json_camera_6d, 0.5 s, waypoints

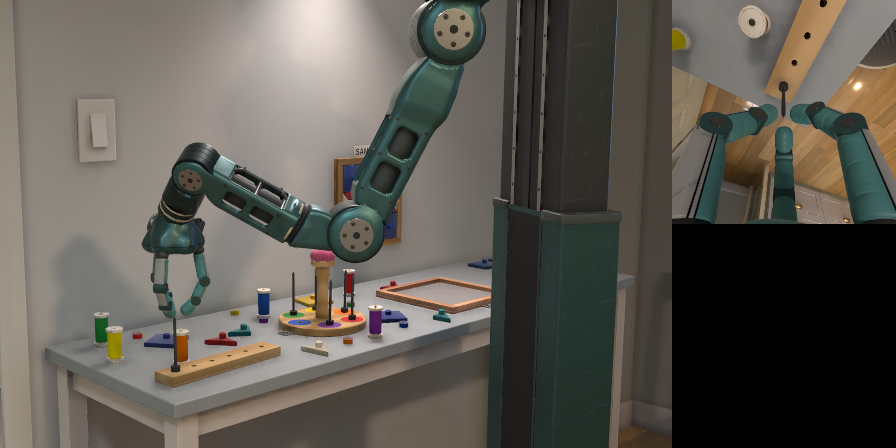R -264 136 1486, 0 99 15, 69 11 -72, 16, tips 0 -16 152, 14 8 152, -14 8 152. Base. Camera 481, 1 -99 -15
{"arm": {"position": [-0.264, 0.136, 1.486], "rotation": [0.728, -0.099, 0.678, 0.685, 0.107, -0.720], "gripper": 0.016, "thumb": [0.000, -0.016, 0.152], "index": [0.014, 0.008, 0.152], "middle": [-0.014, 0.008, 0.152]}, "base": [0.000, 0.000, 0.000]}

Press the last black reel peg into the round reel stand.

{"arm": {"position": [-0.266, 0.164, 1.489], "rotation": [0.728, -0.098, 0.678, 0.685, 0.108, -0.720], "gripper": 0.008, "thumb": [0.000, -0.011, 0.152], "index": [0.010, 0.006, 0.152], "middle": [-0.010, 0.006, 0.152]}, "base": [0.000, 0.000, 0.000]}
